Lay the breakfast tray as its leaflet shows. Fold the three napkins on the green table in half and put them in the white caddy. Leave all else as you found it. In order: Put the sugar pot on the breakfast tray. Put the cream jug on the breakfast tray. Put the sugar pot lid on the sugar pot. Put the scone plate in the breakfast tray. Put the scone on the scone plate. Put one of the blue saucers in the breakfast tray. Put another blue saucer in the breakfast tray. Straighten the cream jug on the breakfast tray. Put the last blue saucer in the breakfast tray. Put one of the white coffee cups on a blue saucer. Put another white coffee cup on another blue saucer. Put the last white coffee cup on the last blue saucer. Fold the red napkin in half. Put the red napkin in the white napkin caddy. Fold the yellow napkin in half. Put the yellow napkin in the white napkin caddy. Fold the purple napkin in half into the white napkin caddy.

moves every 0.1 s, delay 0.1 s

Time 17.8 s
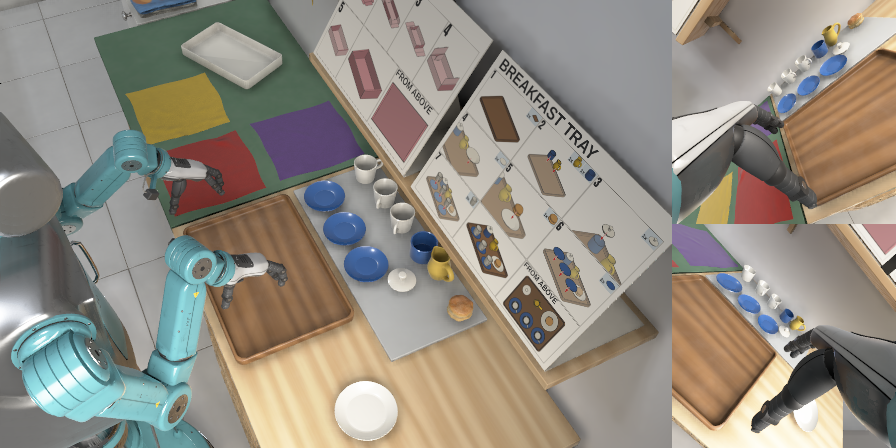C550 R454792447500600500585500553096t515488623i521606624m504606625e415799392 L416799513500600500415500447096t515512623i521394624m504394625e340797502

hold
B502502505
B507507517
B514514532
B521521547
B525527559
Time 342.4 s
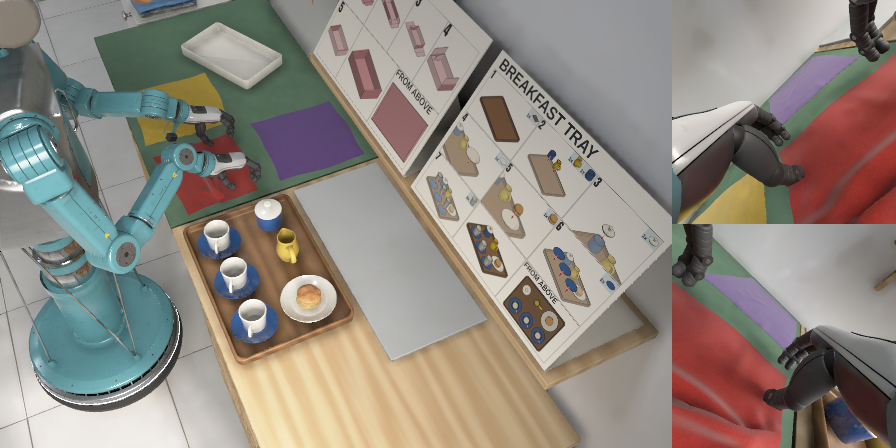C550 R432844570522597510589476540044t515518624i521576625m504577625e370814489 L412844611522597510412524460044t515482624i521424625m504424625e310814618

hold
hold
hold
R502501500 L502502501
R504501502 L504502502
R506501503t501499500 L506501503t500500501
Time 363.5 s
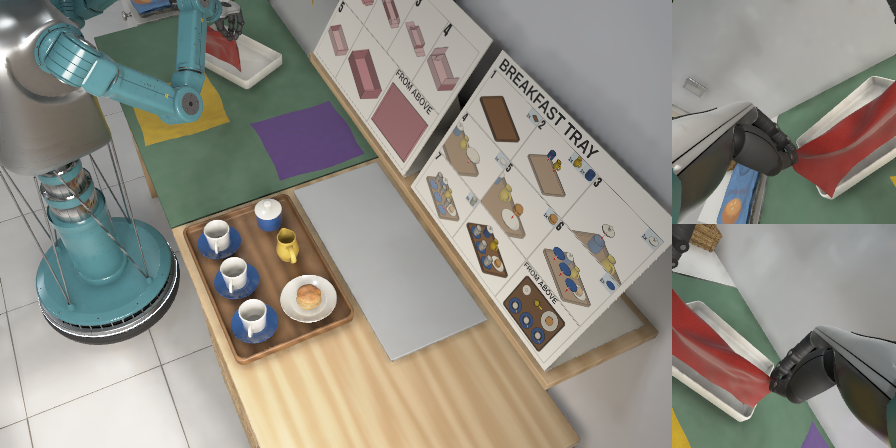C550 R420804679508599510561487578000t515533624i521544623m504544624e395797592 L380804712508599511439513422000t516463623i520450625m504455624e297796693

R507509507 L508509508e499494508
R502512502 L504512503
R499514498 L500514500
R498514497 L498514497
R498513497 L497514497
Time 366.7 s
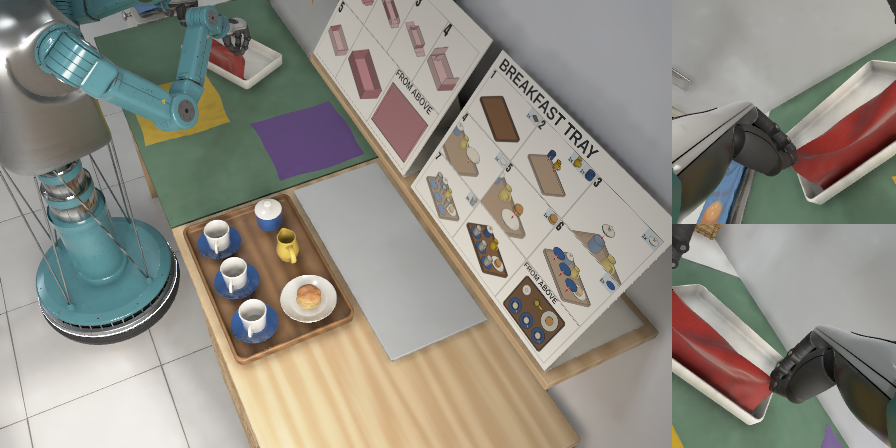C550 R422819680508599511561486578000t515533624i521544623m504544624e392801589 L382819714509599511439514422000t516463623i520450625m504455624e293798694

R498489498 L499489499
R498490498 L499490499500499500500
R499492498 L500491499
R499494499 L500494499
L500497500
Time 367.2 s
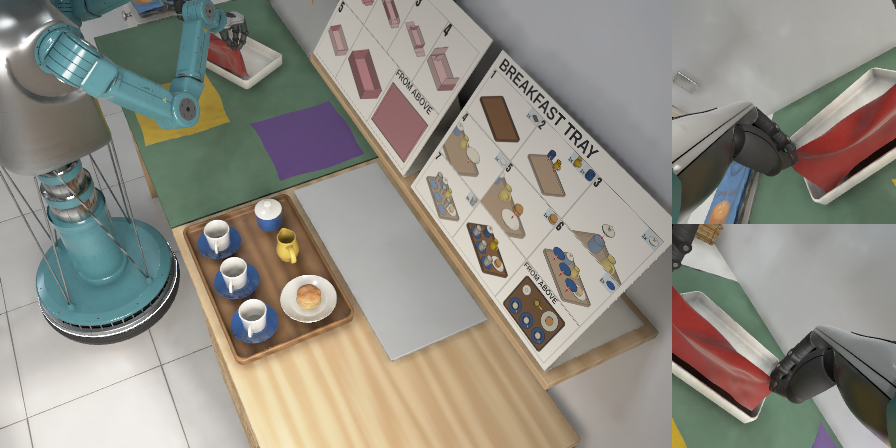C550 R421813679508599511561486578000t515533624i521544623m504544624e393800590 L381814713509599511439514422000t516463623i520450625m504455624e294796694

L500500501
R501503501 L501503502e499498503
R502506502 L501506502
R502508503 L502508503
R502509504501500499500 L502509503
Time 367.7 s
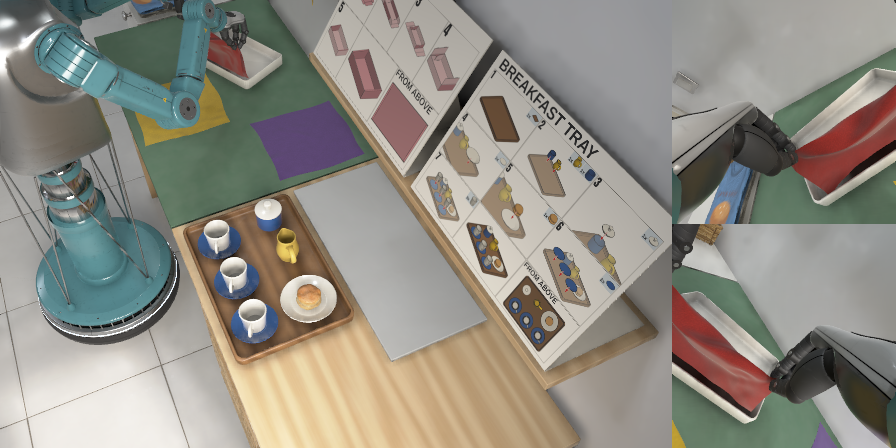C550 R421813679508599511561487578000t515533624i521544623m504544624e393799590 L382813714509599511439514422000t516463623i520450625m504455624e294796695

R503510504 L503509503
R503510503 L502510503
R503509503 L502510503
R503509504 L502509503
R503509504 L503509503
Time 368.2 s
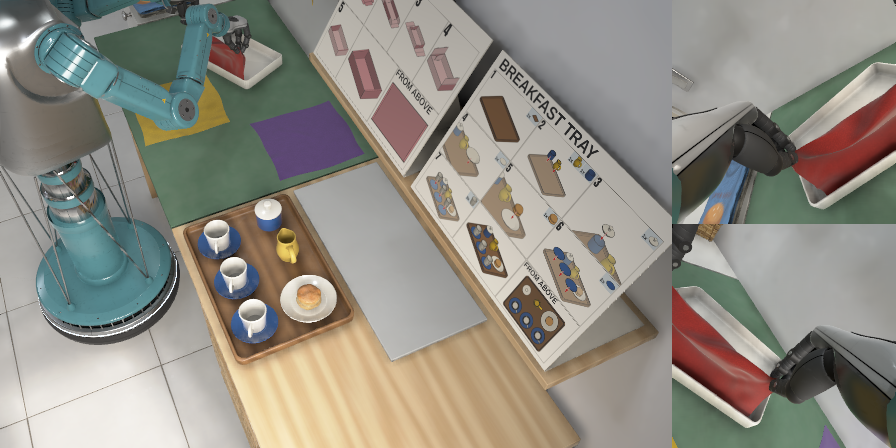C550 R422818681509599511561485578000t515533624i521544623m504544624e392800590 L383818715509599511439514422000t516463623i520450625m504455624e294797694

R503509504 L503509503
R503507503e504497500 L502508502
R502505503e506496499 L501505502
Re505497499 L501503501
hold
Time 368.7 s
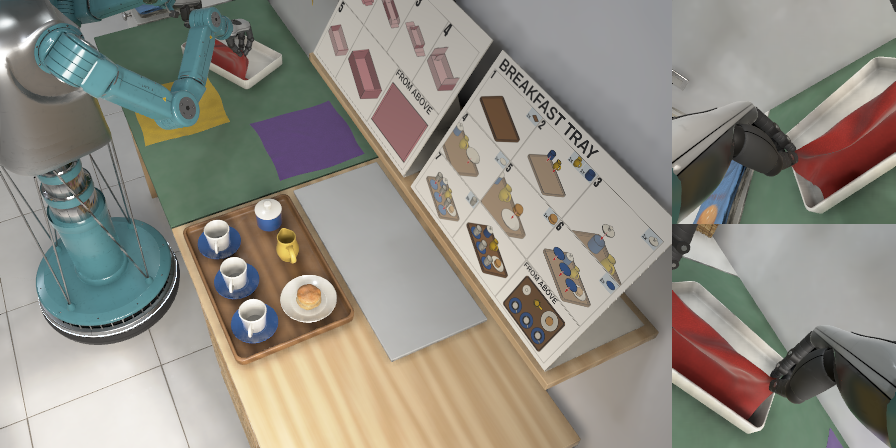C550 R424822683509599511561485578000t515533624i521544623m504544624e392799590 L384822717509599511439514422000t516463623i520450625m504455624e294797694

R500500500
hold
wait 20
R501501501 L501501501
R502503503 L502503503
R504505505 L503505505501500500500
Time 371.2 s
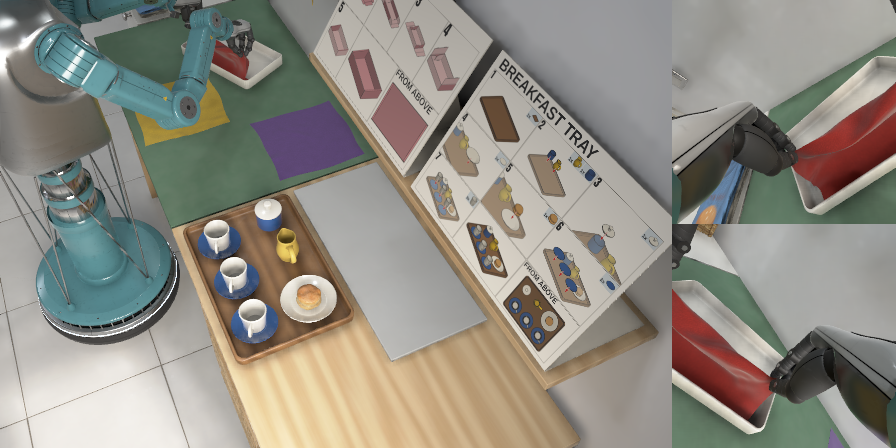C550 R424823684509599511561485578000t515533624i521544623m504544624e393799590 L384823717509599511439514422000t516463623i520450625m504455624e294797694

R505507506 L504508506
R506509507 L506509507
R506510508e504495504 L506509508501501499500
R507510509501500500500e506494504 L506509508
R507509508e505494504 L506509508
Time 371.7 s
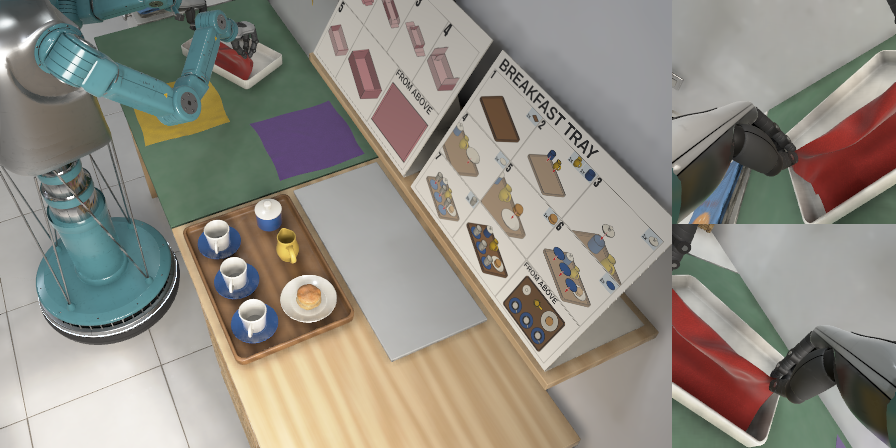C550 R427827687509599511561486578000t515533624i521544623m504544624e393798592 L387827721509599512439515422000t516463623i520450625m504455624e295797693

R507509508501500499500e502495505 L507509508501500499500
R507509508 L507509508
R506509508501500499500 L506509508501500499500
R506509508502500499500 L506509509501500499500
R506509508 L506509509501500499500
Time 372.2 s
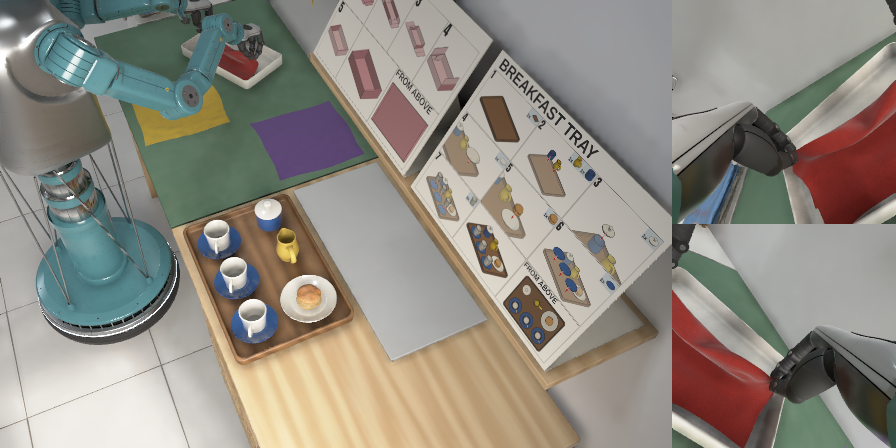C550 R430832692510599513561484578000t515533624i521544623m504544624e394795595 L390832725510599514439517423000t516463623i520450625m504455624e297796693

R507509508501500499500 L507509508501500499500
R507508508501500499500 L507508507502500499500
R506508508501500499500 L506508507
R505507507502500499500 L505507507501500499500
R505507507 L504506507501500498500
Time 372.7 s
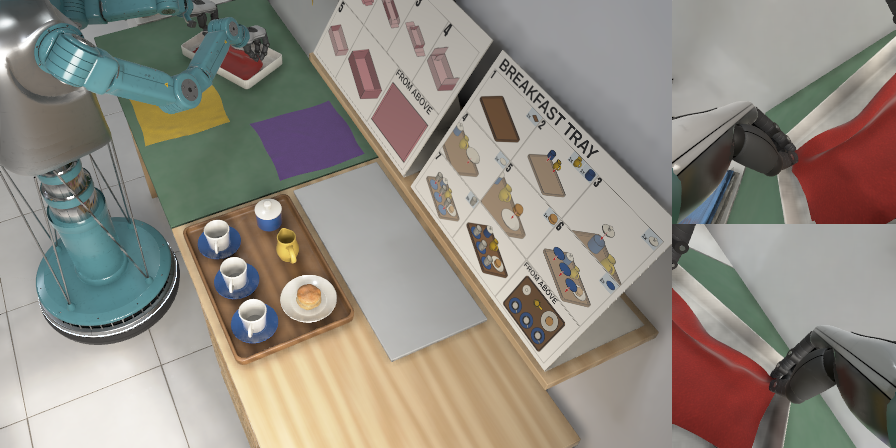C550 R434836696511598515561481577000t515533624i521544623m504544624e393794599 L394836729511598516439519423000t516463623i520450625m504455624e300795692

R506506506501500499500 L505506506
R505506507501500499500 L505507506501500499500
R505506506501500499500 L505506506
R504506506501500499500 L504505505501500499500
R503504505 L503504504501500499500
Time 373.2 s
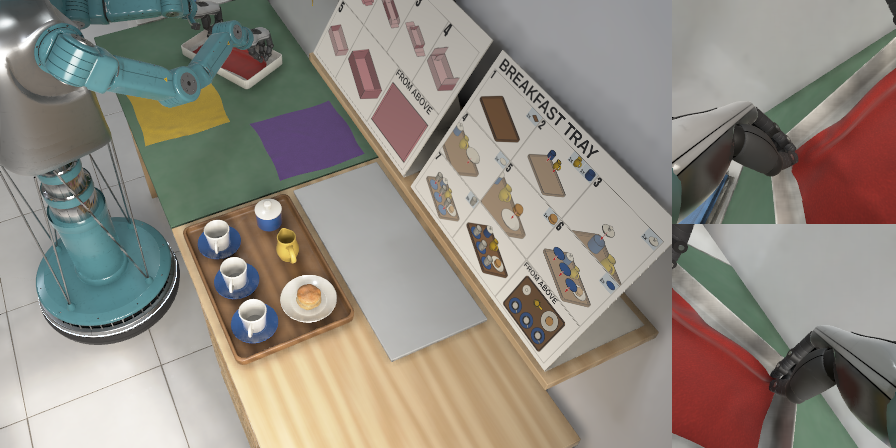C550 R436839699513598517560479577000t515533624i521544623m504544624e392792603 L396839732513598517439521423000t516463623i520450625m504455624e303793691

R502502503 L502503502
R502501501 L501501501
hold
hold
hold
R499498498 L499498499
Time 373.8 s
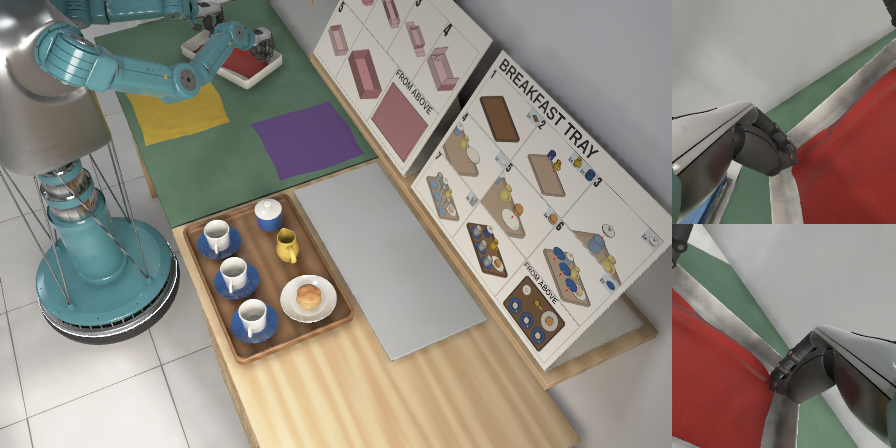C550 R437841700513598517560478577000t515533624i521544623m504544624e392790605 L397840733514597518440523424000t516463623i520450625m504455624e304793691

R497495497 L497496497
R495491494 L495491494499500501500
R493487492499500501500 L493488492
R492485490 L492485490498499501500
R492484489 L491485489
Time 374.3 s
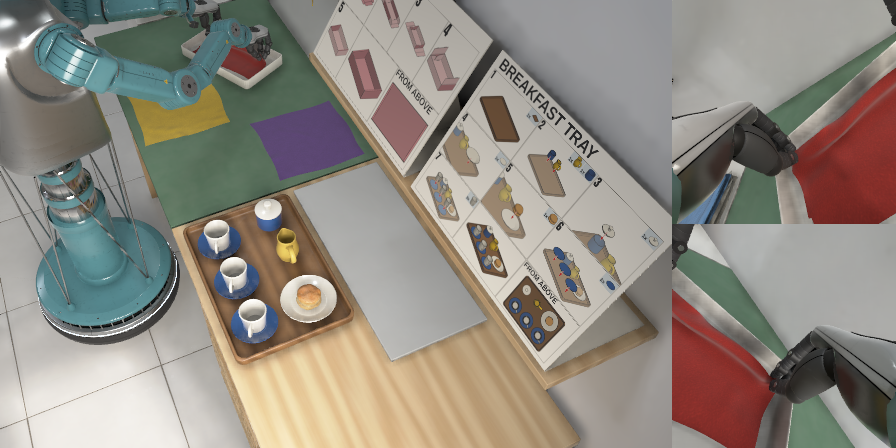C550 R435836698513598517560479577000t515533624i521544623m504544624e393792602 L395836731513598517440521423000t516463623i520450625m504455624e301794692

R491483489499500501500 L491483489499500501500e492501506
R491481489498500501500 L491481489499500501500
R491479490498500501500 L491479489498500502500
R491478489 L491478488
R491477488499500501500 L491477488498500501500
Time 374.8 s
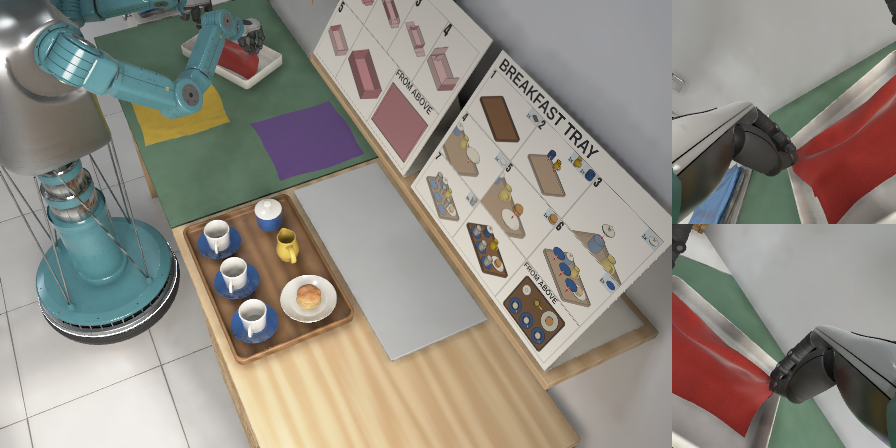C550 R430826692512598515561481577000t515533624i521544623m504544624e394795596 L390827725511598514440518422000t516463623i520450625m504455624e297795694

R491477488498500502500 L490477487498500501500
R491477488 L490477487498500502500
R490477489498500501500e507496495 L491477487
R490479488498500501500 L490478487499500501500
R490480487 L489480486499500501500
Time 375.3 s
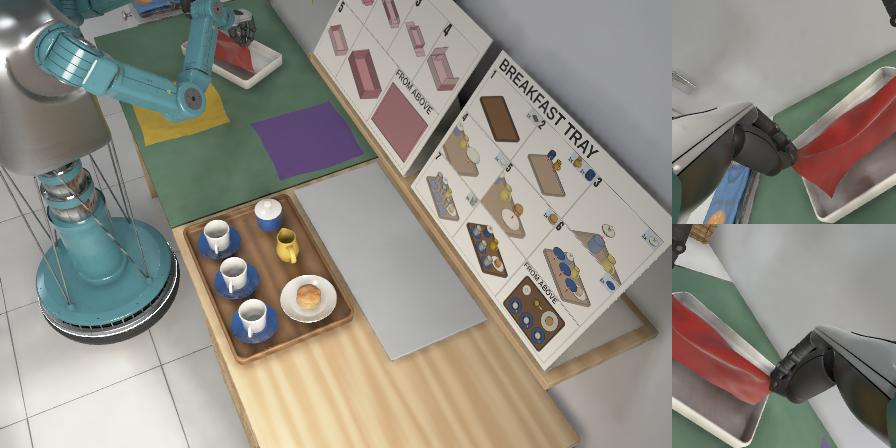C550 R426816686510599513561484578000t515533624i521544623m504544624e397795592 L385816718509599512439515422000t516463623i520450625m504455624e296795695

R488483486 L488483485
R488485484 L487485484
R488488484 L486488483
R487490484 L486490483e497502501
R487494484 L487494483e496502500
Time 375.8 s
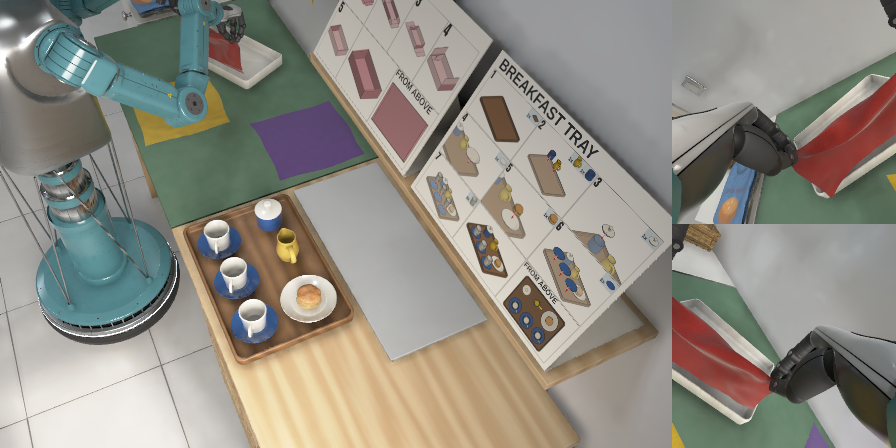C550 R419806678510599512561485578000t515533624i521544623m504544624e398795588 L378807709509599511439514422000t516463623i520450625m504455624e294796695

R488498484 L487497483e496504498
R488501485 L487501483
R488504485 L488503484
R490505488 L490505486
R492506490 L492507489
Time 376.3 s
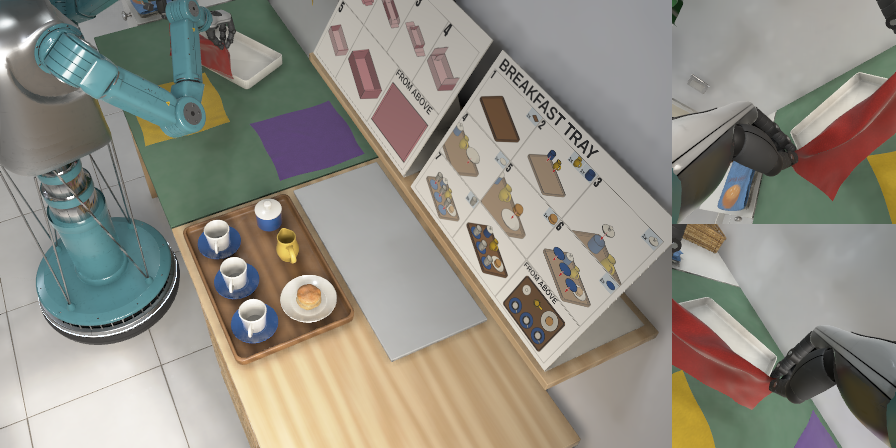C550 R413806670510599512561485578000t515533624i521544623m504544624e397798582 L372806701509599511439514422000t516463623i520450625m504455624e292798694

R496509495 L496510495
R500511500 L499511500
R503513504 L502512503
R504513505 L504513505
R506512507500500501500 L506512508
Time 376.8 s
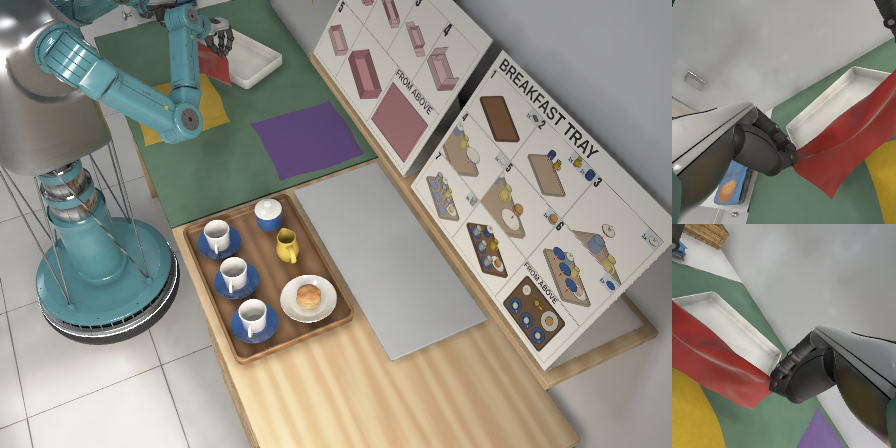C550 R412812669509599511561485578000t515533624i521544623m504544624e396801579 L371811699508599511439514422000t516463623i520450625m504455624e289801692

R507511509 L507511509
R508510510 L508510510
R508510510 L508510510
R508509511 L509509511
R509509512 L509509512
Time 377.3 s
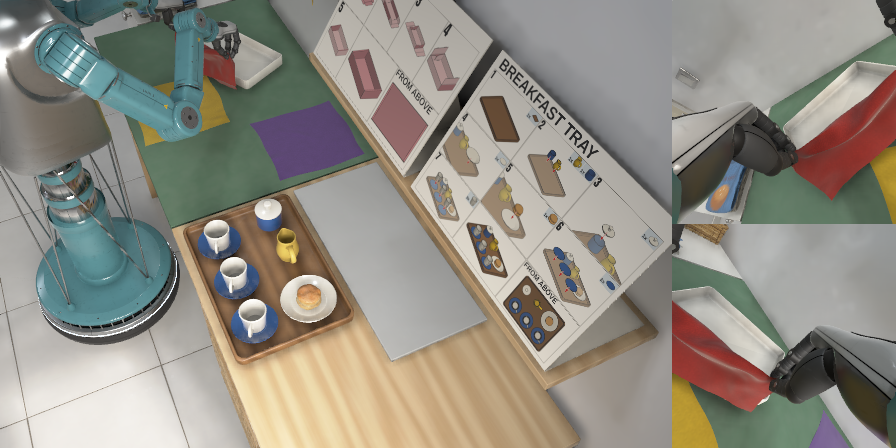C550 R416817673508599511561486578000t515533624i521544623m504544624e395801581 L374817704508599511439514422000t516463623i520450625m504455624e288801692

R510508513 L510508513
R511507513 L510507513
R511507513 L511507513
R511507513 L510508513e504495504
R510508514 L510508513
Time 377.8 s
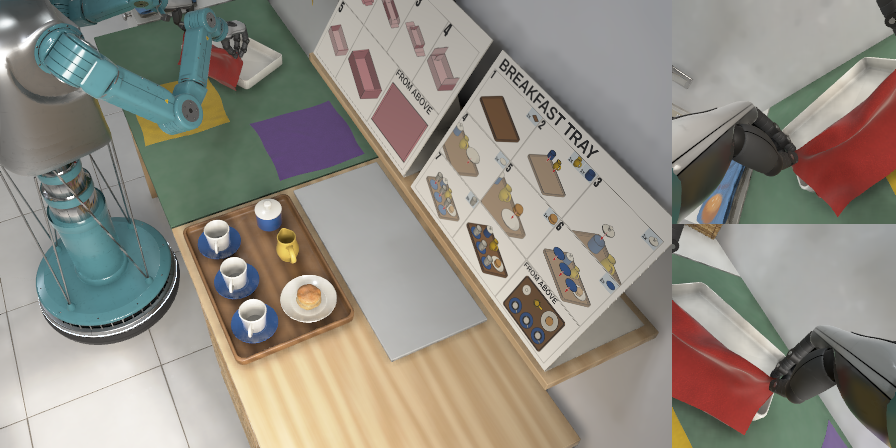C550 R421821679508599511561486578000t515533624i521544623m504544624e395799586 L379821710508599511439514422000t516463623i520450625m504455624e290800693

R510509513501500499500 L510508513
R510509513 L510509513501500499500
R510509512501500499500 L511509513
R510508513 L510509513501500499500
R510508512501500499500 L510509512501500499500
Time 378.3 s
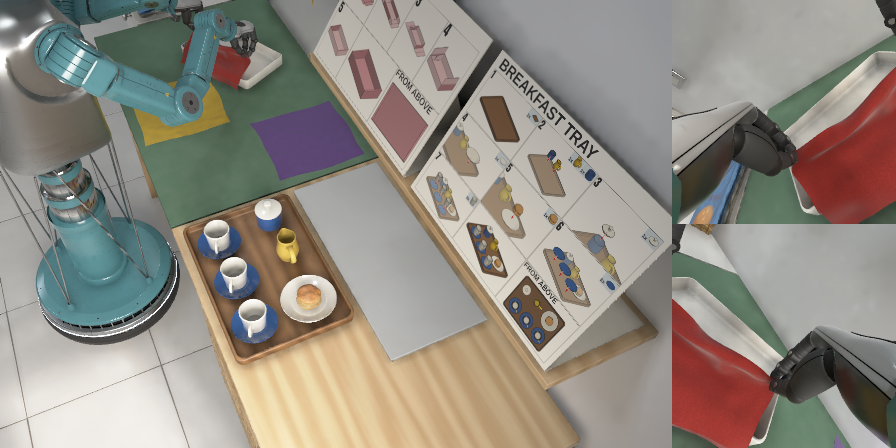C550 R427826687509599512561485578000t515533624i521544623m504544624e395797591 L385826718509599512439515422000t516463623i520450625m504455624e293797694

R509509512 L509509512501500499500
R508508510502500499500 L508508510501500499500
R506505506 L505505506
hold
hold
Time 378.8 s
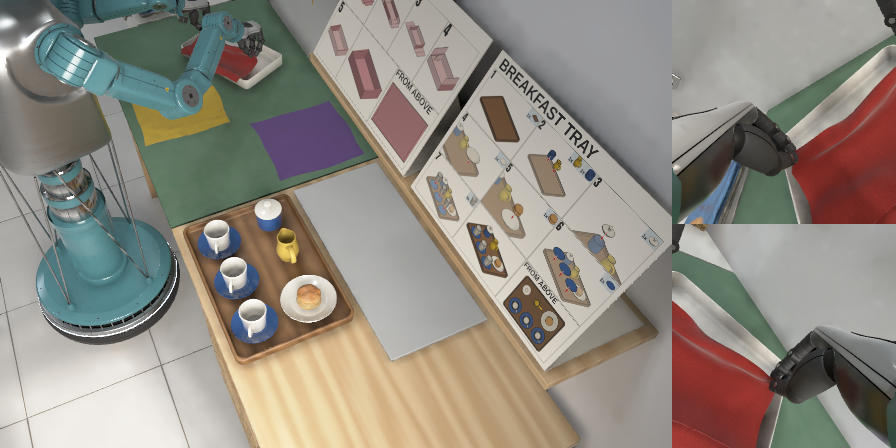C550 R431829692510598514561483578000t515533624i521544623m504544624e394795596 L389830723510599513439516422000t516463623i520450625m504455624e296796693

hold
hold
hold
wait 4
R504504504 L503503505501500499500
R507507508501500499500 L507507509
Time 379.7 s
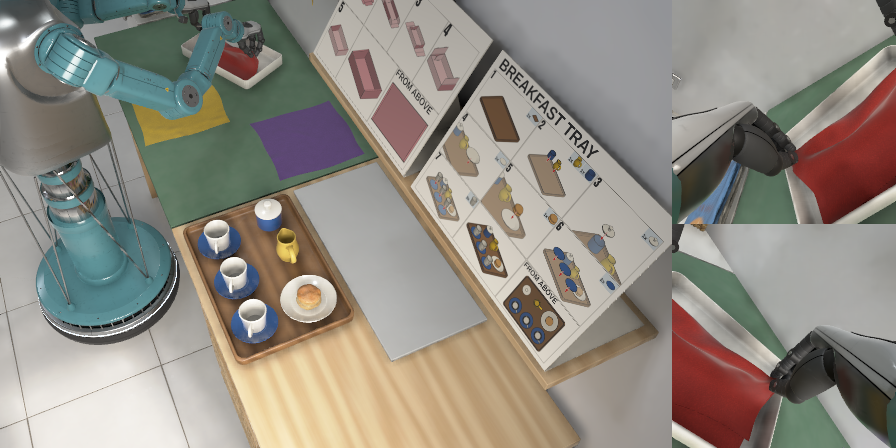C550 R430829692510598514561483577000t515533624i521544623m504544624e394795596 L389830723510599513439516422000t516463623i520450625m504455624e296796693

R508509511 L509509511501500499500
R508508510501500499500 L508509510501500499500
R507508509501500499500 L507508509
R506508508 L506507508501500499500
R506507508501500499500 L506507508
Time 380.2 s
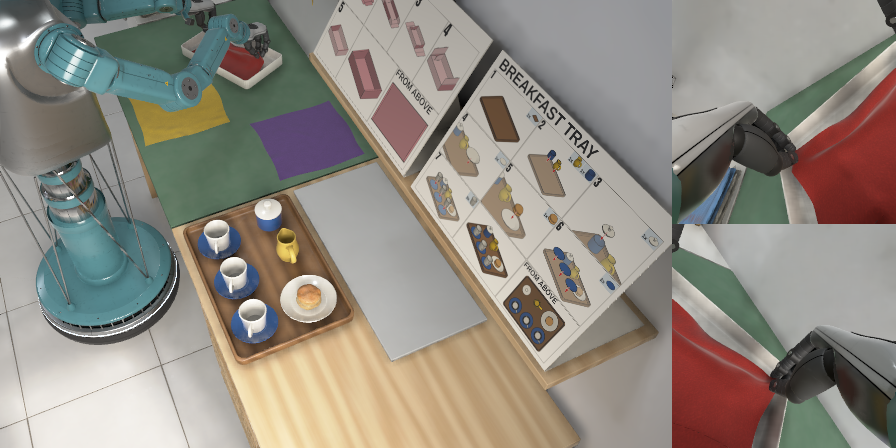C550 R435834697512598515561481577000t515533624i521544623m504544624e393793600 L393834728512598515440519422000t516463623i520450625m504455624e299795693

R506507508 L505508508
R506507507 L505507507501500499500
R505506506501500499500 L505506506
R503505504 L504505504
R502504503 L503503503
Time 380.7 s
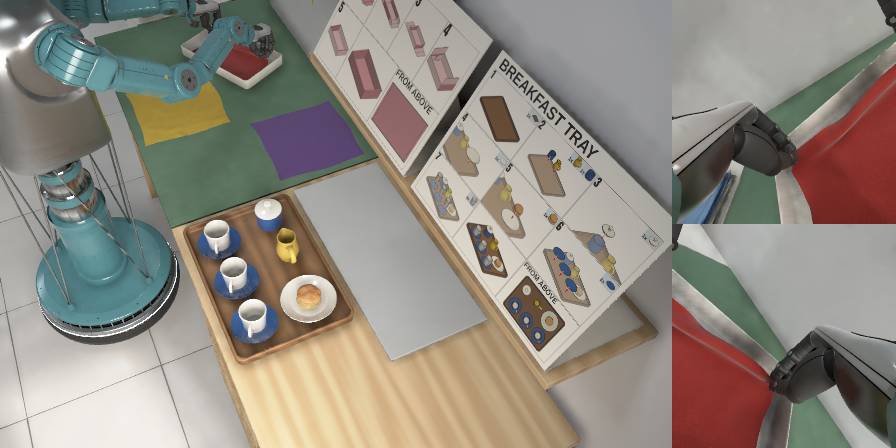C550 R437837700513598516560479577000t515533624i521544623m504544624e393790605 L395837731513598516440520423000t516463623i520450625m504455624e302793692

hold
hold
hold
R499498498 L499500499
R498497497 L498498498
R496494494 L496496495
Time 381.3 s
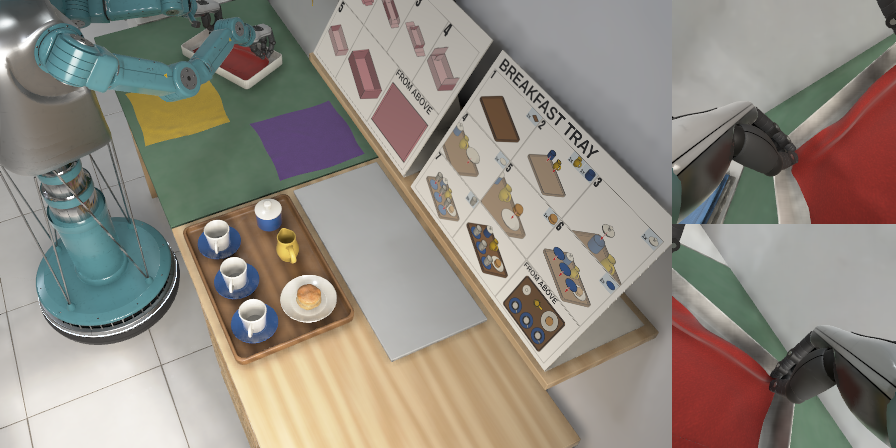C550 R438838701513598517560479577000t515533624i521544623m504544624e392790606 L396838732513598516440521423000t516463623i520450625m504455624e303793692

R494491492500500501500 L495493493
R492489490499500501500 L494492492500500501500
R492488490e505505487 L494492492
R492489489 L494492492e493501504
R491489489499500501500 L493492492
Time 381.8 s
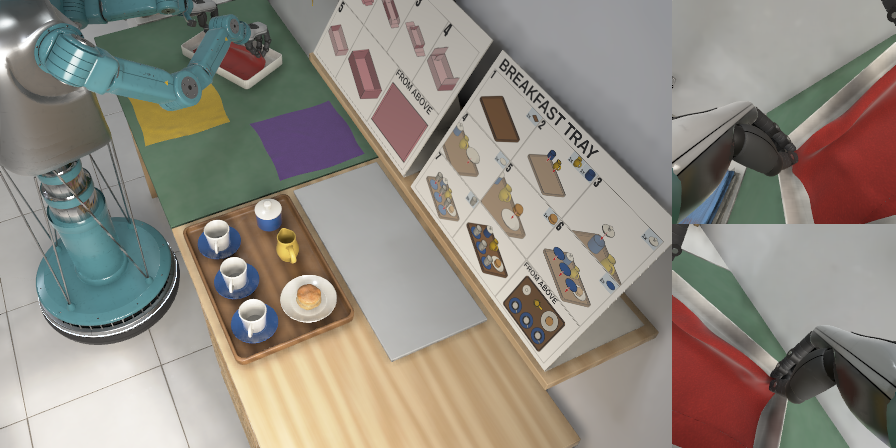C550 R435833697513598516560480577000t515533624i521544623m504544624e394793600 L393835729512598516440520423000t516463623i520450625m504455624e300795692

R491488490 L493491492499500501500
R492489490499500501500 L494492491
R492490490499500501500 L494492492
R492490491 L494492492499500501500
R492490491499500501500 L494492492
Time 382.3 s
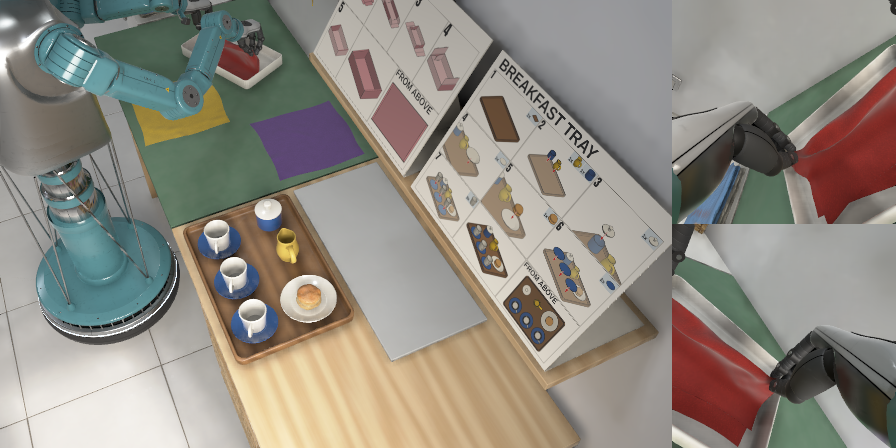C550 R431828692512598515561481577000t515533624i521544623m504544624e395795594 L390831725511598515440519423000t516463623i520450625m504455624e296796694

R493490491499500501500 L494492492499500501500
R493490490499500501500 L494493492499500501500
R493491490499500501500 L494493492499500501500
R493492491499500501500 L495493493499500501500
R493494492499500501500 L496495495499500501500
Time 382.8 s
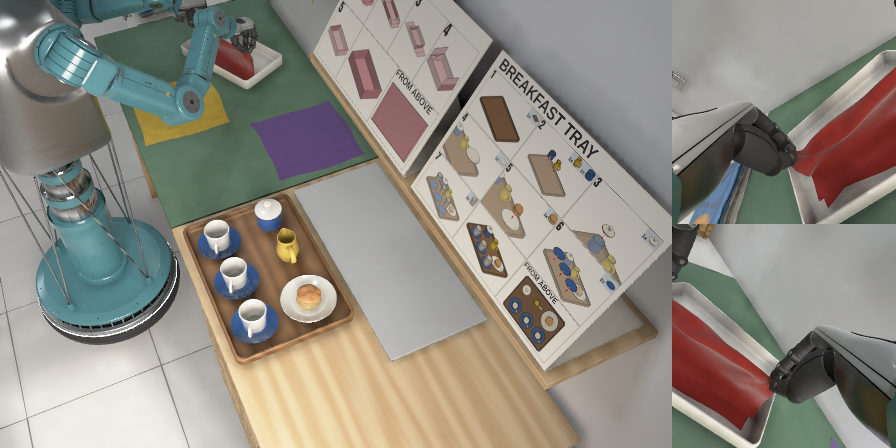C550 R427823687510599514561483577000t515533624i521544623m504544624e395797591 L387827721510599514439517422000t516463623i520450625m504455624e295797694

R493495493499500501500 L497496497499500501500
R493497493 L499497498
R494498493499500501500 L499498498499500501500
R495498493 L499498498
R496498495499500500500
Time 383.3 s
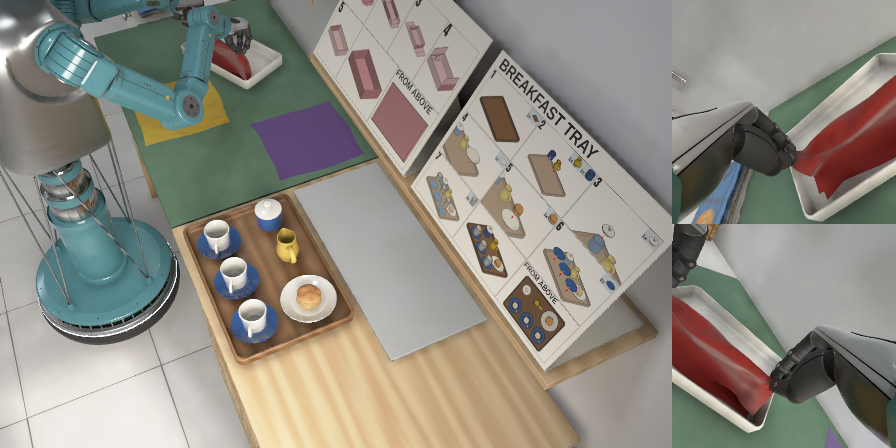C550 R423820683509599512561485578000t515533624i521544623m504544624e395798588 L386825718509599512439515422000t516463623i520450625m504455624e294797694

R497499497499500500500 L500499499
hold
hold
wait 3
R501501501 L500500501
R502502503 L501501502
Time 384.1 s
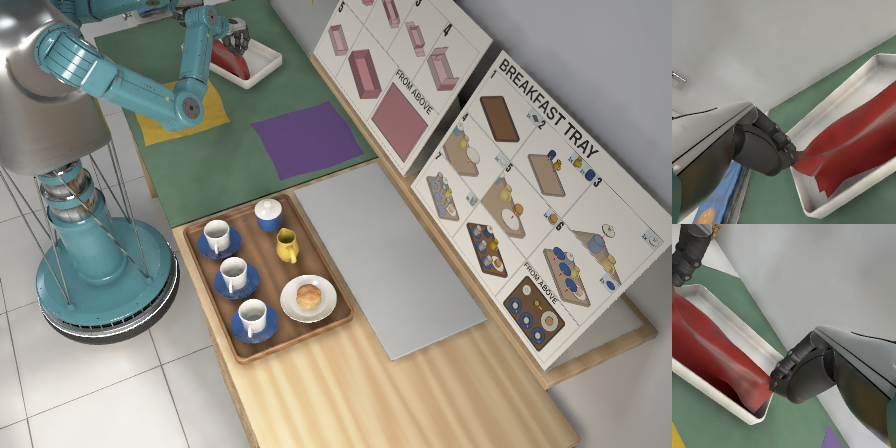C550 R421820681508599511561486578000t514533624i521544623m504544624e395798587 L385824718508599512439514422000t516463623i520450625m504455624e294797694

R503504504 L502502503499500500500
R505506505 L503503504
R506507506 L503504504
R506507507 L503504505500500499500
R506508508501500500500 L504505506
